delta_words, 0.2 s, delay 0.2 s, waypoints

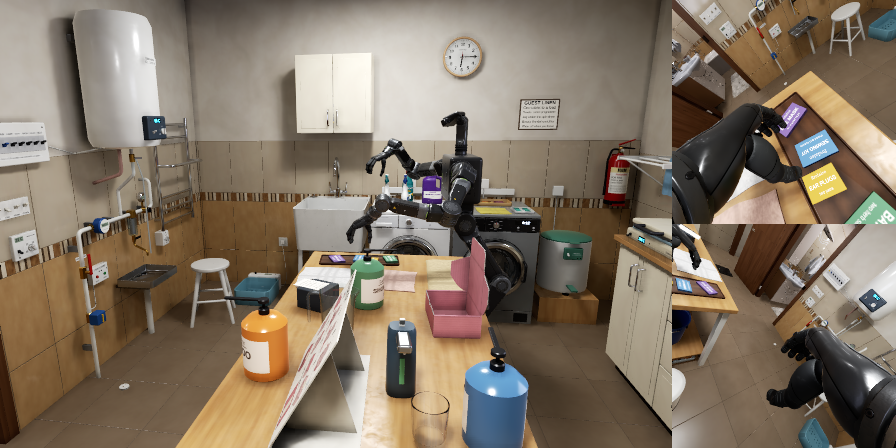R 237 324 2711, -22 97 -13, -83 -26 -49, 64, tips 15 7 124, 21 87 125, 4 86 125, -12 88 121, -27 89 109. L 111 563 2061, 2 99 13, 98 1 -22, 68, tips 15 -6 125, 21 -88 126, 4 -88 125, -13 -88 122, -26 -87 110. Base. Camera 1537, 0 23 97, 100 1 0

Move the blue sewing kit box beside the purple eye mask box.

R away 1 tipaway 0t500500500i500501500m500500500r500500500l499500500 L left 3 down 19 near 9 tipaway 0 open 1t500500500i500500500m500500500r500500500l499497500 B500500500
